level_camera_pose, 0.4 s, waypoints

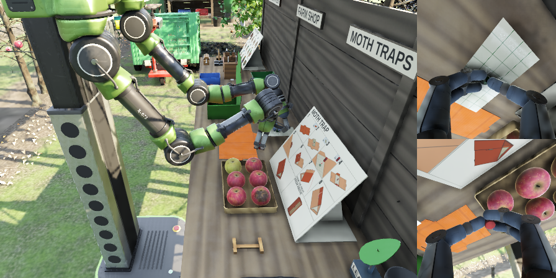R 196 622 918, -13 99 1, -44 -5 -90, 2, tips 0 -10 129, 12 4 130, -12 14 131. L 320 683 1137, 2 100 -3, 53 -4 -85, 4, tips 0 10 129, 12 -8 131, -12 -14 131. Base. Camera 732, -2 53 85, 100 3 0
R549656479487599501456495410002t500500500i500500500m500500500 L580671534502600497553496415004t500500500i500500500m500500500 B500500500

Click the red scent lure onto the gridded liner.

R549656479487599501456495410000t500502499i500501501m500492495 L556667524502600497556496417000t500493496i500505497m500506497 B499501500
